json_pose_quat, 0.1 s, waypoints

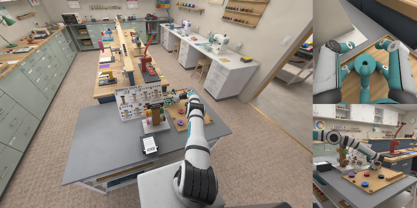R 810 -193 32, 49 67 -56, 21 -71 -67, 57, tips 0 -53 147, 50 -17 147, 21 29 148, 13 -17 94, -33 -10 148. Base. Camera 22 162 844, 67 -20 -71, -28 -96 0
{"arm": {"position": [0.810, -0.193, 0.032], "rotation": [0.380, -0.883, -0.002, -0.276], "gripper": 0.057, "thumb": [0.000, -0.053, 0.147], "index": [0.050, -0.017, 0.147], "middle": [0.021, 0.029, 0.148], "ring": [0.013, -0.017, 0.094], "little": [-0.033, -0.010, 0.148]}, "base": [0.000, 0.000, 0.000]}

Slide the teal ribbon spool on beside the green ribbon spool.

{"arm": {"position": [0.810, -0.192, 0.057], "gripper": 0.042, "index": [0.051, -0.017, 0.147], "middle": [0.016, 0.024, 0.146], "ring": [0.013, -0.017, 0.093], "little": [-0.027, -0.007, 0.146]}, "base": [0.000, 0.001, 0.000]}
